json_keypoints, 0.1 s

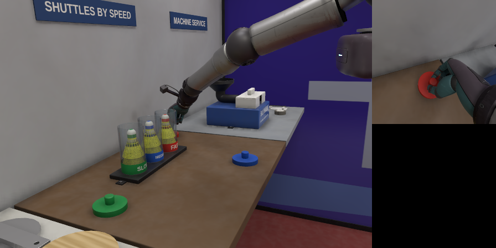R 748 -322 829, 25 19 -95, 60 -80 0, 9, tips 15 29 124, 15 61 125, 6 43 73, -10 40 64, -21 39 58. Base. Camera 229 798 1172, 35 -90 -25, -93 -36 -4
{"arm": {"points": [718.3, -345.0, 943.3, 739.5, -310.9, 829.3, 756.8, -333.9, 829.2], "thumb": [15.2, 28.6, 124.3], "index": [15.4, 61.5, 125.3], "middle": [6.2, 43.4, 72.7], "ring": [-10.1, 40.3, 64.5], "little": [-21.2, 39.2, 58.1]}, "base": [0.0, 0.0, 0.000]}

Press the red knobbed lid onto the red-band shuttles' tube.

{"arm": {"points": [717.3, -341.9, 967.1, 741.2, -311.5, 853.1, 753.1, -327.6, 853.0], "thumb": [16.2, 44.6, 120.3], "index": [17.5, 48.2, 120.7], "middle": [6.2, 43.4, 69.7], "ring": [-10.1, 40.3, 61.5], "little": [-20.2, 39.2, 55.1]}, "base": [-0.2, 0.2, 0.001]}
